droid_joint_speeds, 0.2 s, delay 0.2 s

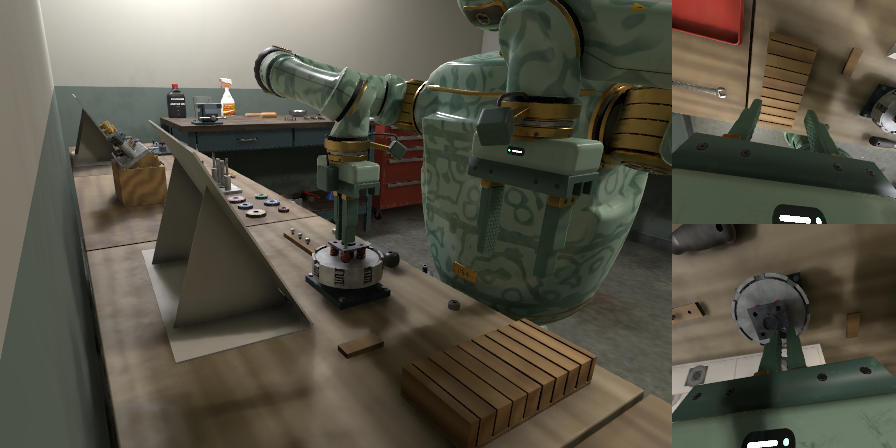R joints 116 22 -100 117 -109 95 -116, 404 -41 109, 0 1 -100, -1 100 1, 9. L joints 119 64 -88 132 147 -120 -70, 385 255 178, 1 0 -100, 0 -100 0, 60. Torso joints 235. Base. Camera 764 516 342, -50 -81 -31, -86 52 2

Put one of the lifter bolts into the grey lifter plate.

[-0.01, 0.00, -0.01, 0.00, -0.01, -0.01, 0.00, 1.00, 0.00, 0.00, 0.00, 0.00, 0.00, 0.00, 0.00, 0.45, 0.000, 0.000, 0.000, 0.00]
